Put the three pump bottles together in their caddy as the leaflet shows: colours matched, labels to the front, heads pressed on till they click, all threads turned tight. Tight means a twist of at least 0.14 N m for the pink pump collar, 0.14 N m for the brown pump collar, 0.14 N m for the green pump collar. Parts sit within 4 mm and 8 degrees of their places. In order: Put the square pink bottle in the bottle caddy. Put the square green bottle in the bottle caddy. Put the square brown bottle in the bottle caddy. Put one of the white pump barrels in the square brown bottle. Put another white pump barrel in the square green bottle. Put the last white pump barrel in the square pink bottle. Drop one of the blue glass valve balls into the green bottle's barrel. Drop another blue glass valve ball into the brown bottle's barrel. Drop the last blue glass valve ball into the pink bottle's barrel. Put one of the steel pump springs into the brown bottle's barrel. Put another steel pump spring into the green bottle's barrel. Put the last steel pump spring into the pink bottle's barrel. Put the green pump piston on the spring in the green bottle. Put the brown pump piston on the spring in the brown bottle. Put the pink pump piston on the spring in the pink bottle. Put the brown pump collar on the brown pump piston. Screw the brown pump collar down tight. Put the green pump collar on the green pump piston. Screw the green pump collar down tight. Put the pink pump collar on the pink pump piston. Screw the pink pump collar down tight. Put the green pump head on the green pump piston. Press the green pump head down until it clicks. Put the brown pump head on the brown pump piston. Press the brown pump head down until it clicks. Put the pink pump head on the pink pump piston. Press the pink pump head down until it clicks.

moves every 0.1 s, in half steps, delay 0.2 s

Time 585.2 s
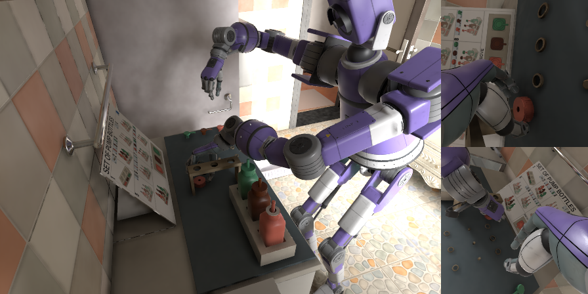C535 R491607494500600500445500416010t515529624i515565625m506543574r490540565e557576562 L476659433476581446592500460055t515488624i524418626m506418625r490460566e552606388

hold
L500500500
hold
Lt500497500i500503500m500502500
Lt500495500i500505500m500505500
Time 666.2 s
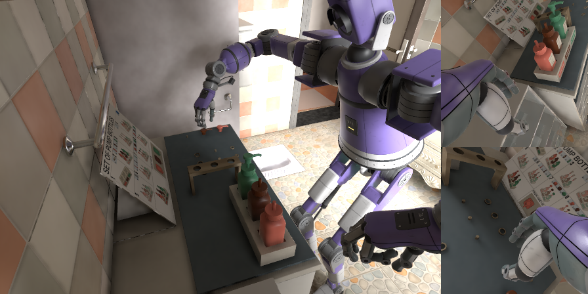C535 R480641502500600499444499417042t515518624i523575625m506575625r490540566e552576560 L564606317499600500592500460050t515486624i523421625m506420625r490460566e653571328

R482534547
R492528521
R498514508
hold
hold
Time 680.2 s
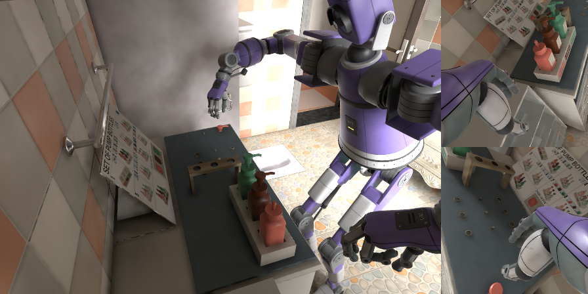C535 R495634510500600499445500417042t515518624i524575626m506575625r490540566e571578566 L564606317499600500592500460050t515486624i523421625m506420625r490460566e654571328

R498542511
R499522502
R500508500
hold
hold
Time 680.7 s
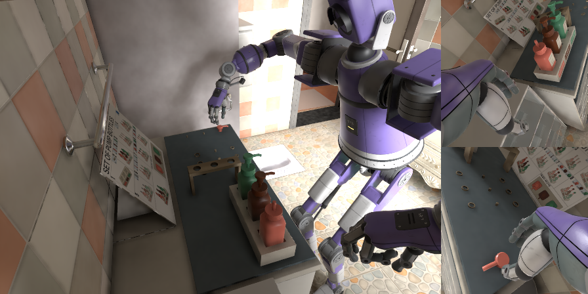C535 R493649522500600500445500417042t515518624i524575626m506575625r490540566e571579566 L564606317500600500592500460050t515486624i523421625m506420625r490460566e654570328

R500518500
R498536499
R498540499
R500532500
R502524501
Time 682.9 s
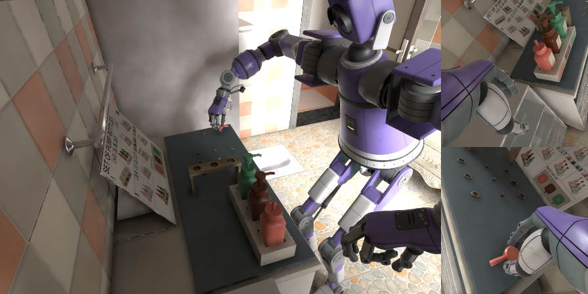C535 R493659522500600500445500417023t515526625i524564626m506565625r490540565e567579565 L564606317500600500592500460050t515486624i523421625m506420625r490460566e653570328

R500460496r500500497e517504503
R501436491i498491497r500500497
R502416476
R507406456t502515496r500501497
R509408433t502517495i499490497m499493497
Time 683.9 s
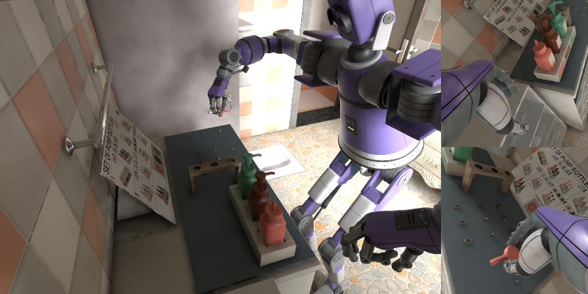C535 R496628503500600500445500417022t515527624i524564626m506564625r490542557e568577565 L564606317500600500592500460050t515486624i523421625m506420625r490460566e653571328

R519468384
R518472386
R520474382
R521476385
R522474383e401470424
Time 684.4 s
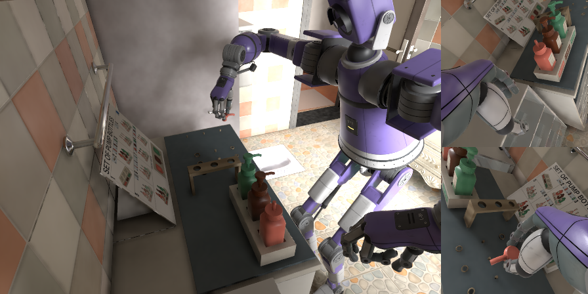C535 R500619475500600501445501416022t515527624i524564626m506564625r490543556e548573558 L564606317500600500592500460050t515486624i523421625m506420625r490460566e653570328

R523474384
R524472382
R527474386
R528474384
R528474384e444468382
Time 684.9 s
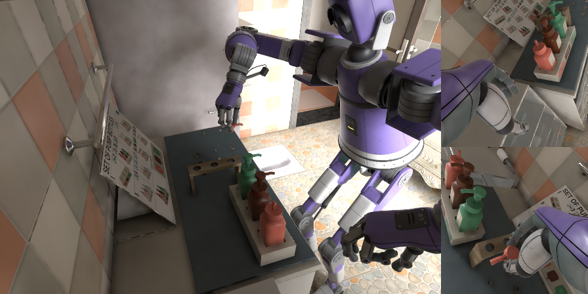C535 R507611441500600501445501416022t515527624i524564626m506564625r490543556e523566537 L564606317500600500592500460050t515486624i523421625m506420625r490460566e653570328

R530472385e457462378
R532472385e471462375
R533474387
R535474388499500502500
R535476388
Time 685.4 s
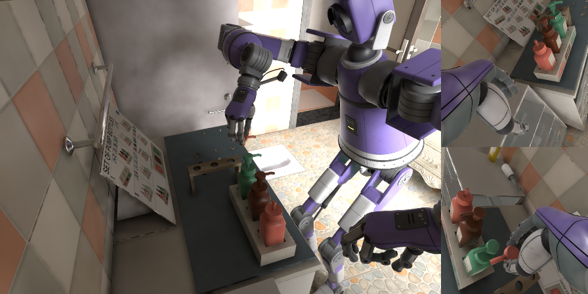C535 R514605413500600501445501417022t515527624i524564626m506564625r490543556e509557504 L564606317500600500592500460050t515486624i523421625m506420625r490460566e653570328

R536476387e513480383
R536486387e523482384
R535502388e529492390
R530530404
R523556428
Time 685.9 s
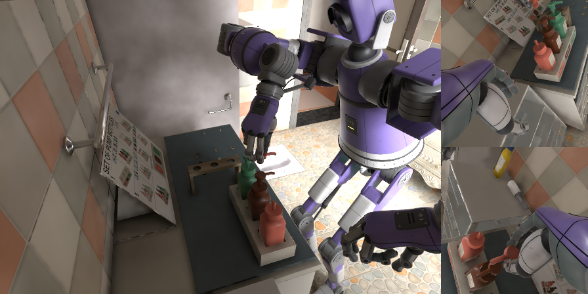C535 R524598380500600501445501417022t515527624i524564626m506564625r490543556e511551471 L564606317500600500592500460050t515486624i523421625m506420625r490460566e653570328

R511564460
R504552486
R499534497t501519495
hold
hold
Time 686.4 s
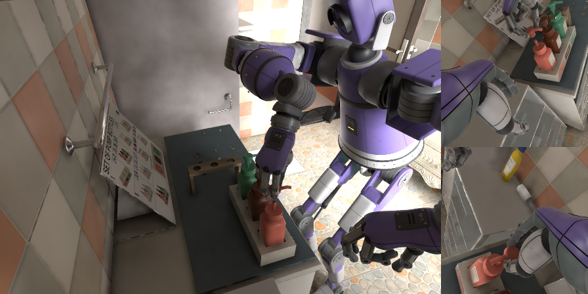C535 R529610363500600501445501417022t515527624i524564626m506564625r490543556e515558455 L564606317500600500592500460050t515486624i523421625m506420625r490460566e653571328

hold
R500502500498500499500
R502502501496496500500
R502504501
R503508499
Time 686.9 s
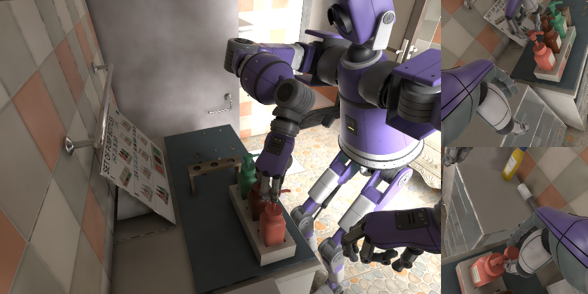C535 R529612363500600500445500417022t514527624i524563626m506564625r490543556e515559455 L564606317500600500592500460050t515486624i523421625m506420625r490460566e653571328

R503512499
R500512500
R500512500
R499514502
R500514500
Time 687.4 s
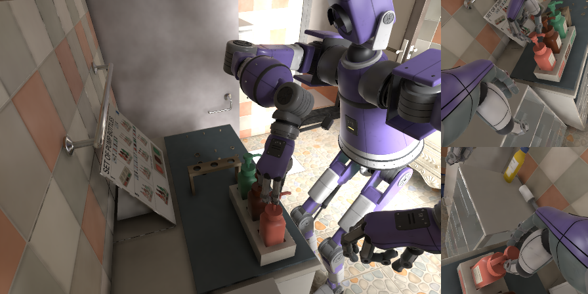C535 R530614363500600498446498416022t514527624i524563626m506564625r490543556e514561455 L564606317500600500592500460050t515486624i523421625m506420625r490460566e653571328

R498498499
hold
hold
hold
hold
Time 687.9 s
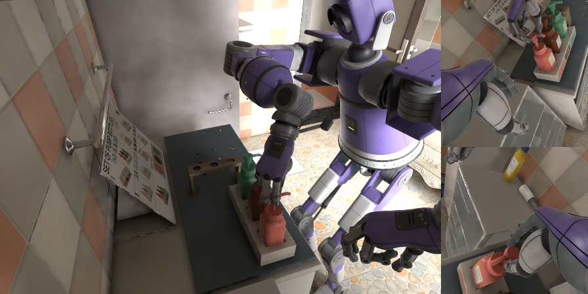C535 R530614363500600498446499416022t514527624i524563626m506564625r490543556e514561455 L564606317500600500592500460050t515486624i523421625m506420625r490460566e653571328

R500500500
Rt502514496i499492498m500495498
R500500500500498500500t500504499i500498499m500498499
Rt500499500i500501500m500501500
Rt500499500i500501500m500501500
Rt500499500i500502500m500502500
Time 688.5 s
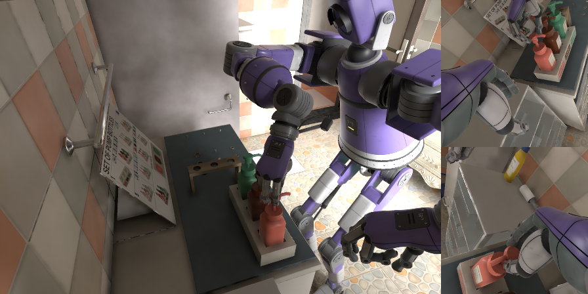C535 R530614363500600498447499415023t514526624i524564626m506565625r490543556e514561455 L564606317500600500592500460050t515486624i523421625m506420625r490460566e653571328

Rt500498500i500502500m500502500
Rt500494500i499508500m500506500r500499502
Rt501496500i499506500m500505500r500499505
R499496502t501499500r500498507
R495484504503500499500r500498506
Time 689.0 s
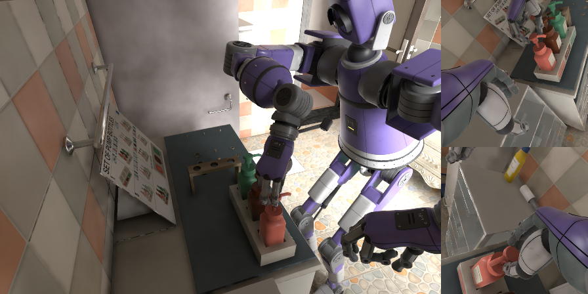C535 R530614363500600498447499415031t514523625i524568626m506569625r490542556e514561455 L564606317500600500592500460050t515486624i523421625m506420625r490460566e653571328

R493474505r500499505
R495480501m501500500
hold
Rr500500501
hold
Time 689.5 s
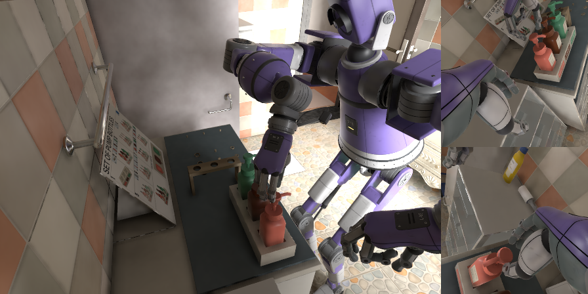C535 R529610364500600500447500415035t515522625i523572626m506572625r490540565e514559456 L564606317500600500592500460050t515486624i523421625m506420625r490460566e653571328

Rt500504500i500495500m500496500
Rt500506500i500493500m500495500
Ri500493500m500495500
Rt500505500i500493500m500495500
Rt500505500i500493500m500495500
Rt500505500i500493499m500495500
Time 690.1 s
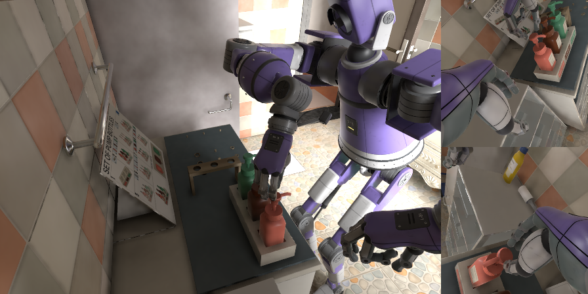C535 R529610364500600500447500415023t515527625i523565626m507567625r490540566e514559456 L564606317500600500592500460050t515486624i523421625m506420625r490460566e653571328

Rt500505500i500493499m500495500
Rt500505500i500494500m500495500
Rt500505500i500495500m500495500
Rt500505500i500495500m500494500
Rt500505500m500494500
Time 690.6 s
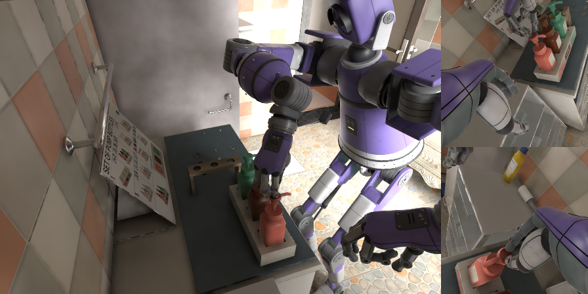C535 R529610364500600500447500415007t515535625i523554626m507558626r490540566e514559456 L564606317500600500592500460050t515486624i523421625m506420625r490460566e653571328

R500506500t500505500m500494500
R500510500t500503499i500498499m500498499
R500512500t500507497i499496498m499497498r500500499
R502514501t501512496i499495498m499495497r500500497
R500518500t501514495i498494497m499494497
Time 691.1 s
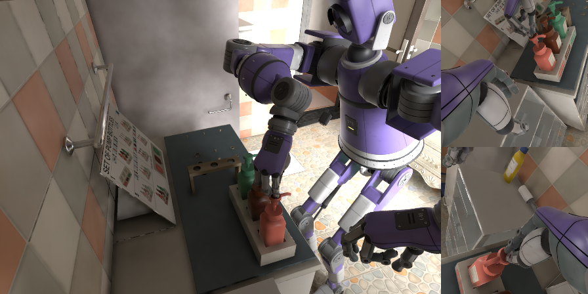C535 R529611364500600499447499415000t515540625i524550625m507551625r490540566e514560456 L564606317500600500592500460050t515486624i523421625m506420625r490460566e653571328

R500522500i498495498r500500497
R500524500r500500497
R500522500r500500497
Rr500500497
Rr500501497
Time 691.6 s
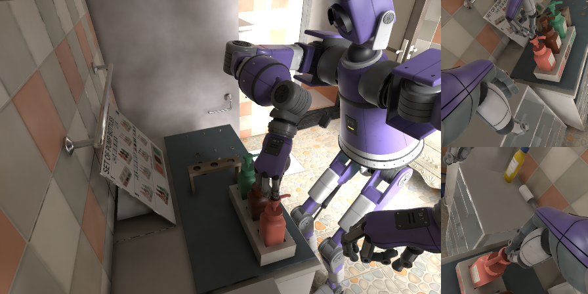C535 R529613364500600499447499415000t514543624i523549625m506550624r490540562e514561456 L564606317500600500592500460050t515486624i523421625m506420625r490460566e653571328

hold
hold
Rr500501498
hold
hold
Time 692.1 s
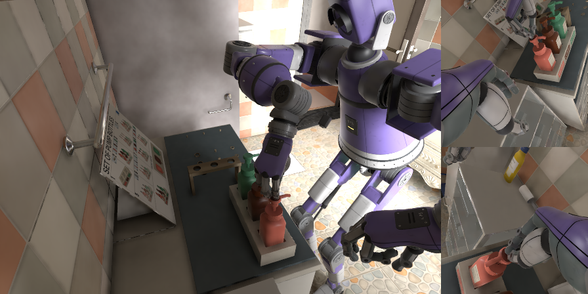C535 R529613364500600499447499415000t514543624i523549625m506550624r490541558e514561456 L564606317500600500592500460050t515486624i523421625m506420625r490460566e653571328

Rr500501499
hold
hold
hold
R499490502t502510496m500496498
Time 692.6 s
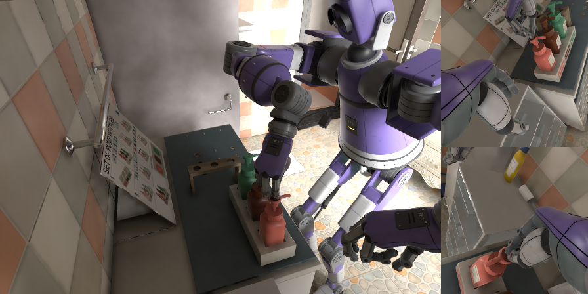C535 R529613364500600499447499415000t514543624i523549625m506550624r490543555e514561456 L564606317500600500592500460050t515486624i523421625m506420625r490460566e653571328

R505460503t502499500i501506501m501506501r500499503e506468501
R527426506t501479502i503525503m501522502r500498507
R552410514t500468501i502528501m501533501r500499507
R567416520t500471500i500524499m500525500r500499506
R567432520502500501500i499514498m499513499r500499504
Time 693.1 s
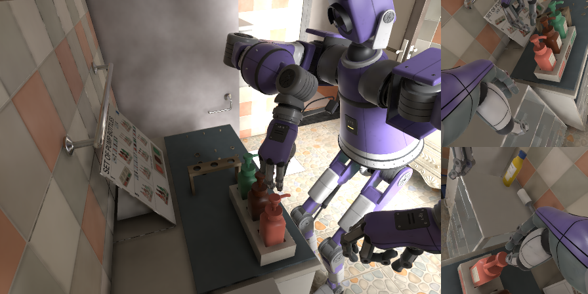C535 R531604364500600499447500415005t515538624i524558627m507558625r490541559e515555456 L564606317500600500592500460050t515486624i523421625m506420625r490460566e654570328

R552464514i499507499r500499503
R528494507t500498500
R511504504
hold
hold
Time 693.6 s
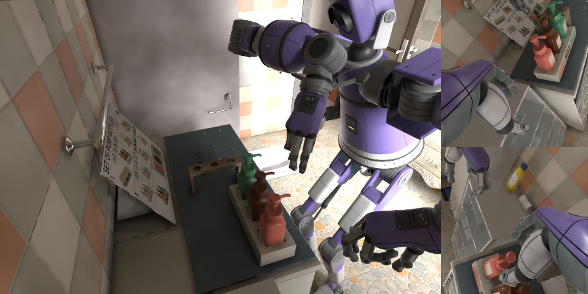C535 R545591369500600500447500415060t515509624i524584626m506584625r490540566e519546455 L564606317500600500592500460050t515486624i523421625m506420625r490460566e654570328

hold
hold
hold
hold
hold
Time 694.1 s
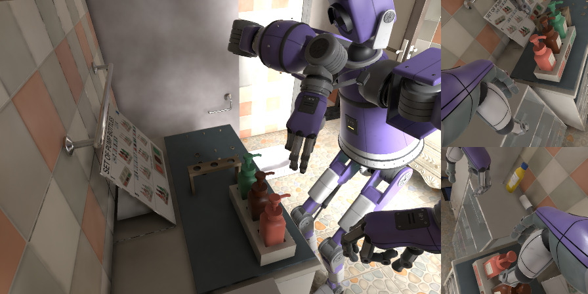C535 R546591369500600500447500415060t515509624i524584626m506584625r490540566e519547455 L564606317500600500592500460050t515486624i523421625m506420625r490460566e654570328

hold
hold
hold
hold
hold
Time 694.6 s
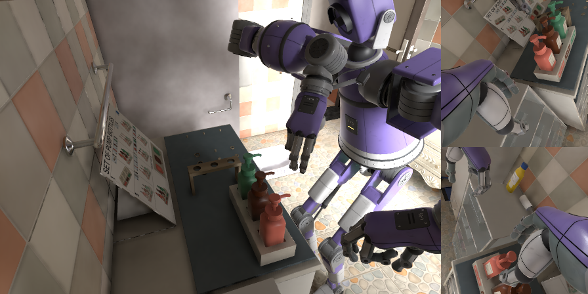C535 R545591369500600500447500415060t515509624i524584626m506584625r490540566e519547455 L564606317500600500592500460050t515486624i523421625m506420625r490460566e654570328

done
